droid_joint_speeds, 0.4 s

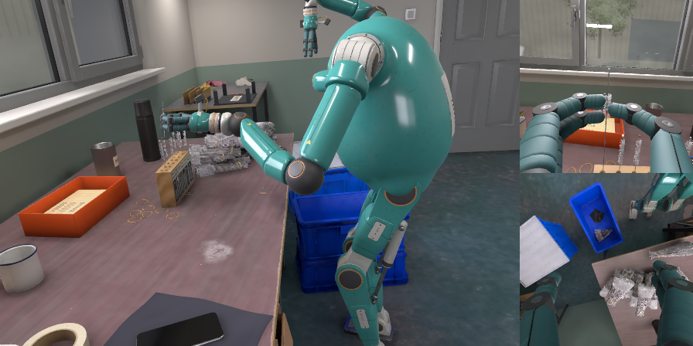R joints -28 103 69 108 113 -112 -63, 298 -451 1141, 0 0 -100, 0 100 0, 126, tips 0 -75 146, 12 74 147, -12 74 147. L joints 24 41 -17 120 -39 -54 160, 580 321 1031, 96 24 12, 24 -97 0, 3, tips 0 11 129, 12 -9 130, -12 -9 130. Torso joints 465. Base. Camera -108 1318 1273, 34 -87 -35, -94 -34 -8

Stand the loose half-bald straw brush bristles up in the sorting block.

[0.00, 0.00, 0.00, 0.00, 0.00, 0.00, 0.00, 0.00, 0.000, 0.000, 0.000, 0.000, 0.000, 0.000, 0.000, 0.000, 0.000, -0.04, -0.18, 0.11, -0.14, -0.12, 0.22, -0.03, 1.00, 0.000, 0.000, 0.000, 0.000, 0.000, 0.000, 0.000, 0.000, 0.000, 0.000, 0.000, 0.000, 0.000]
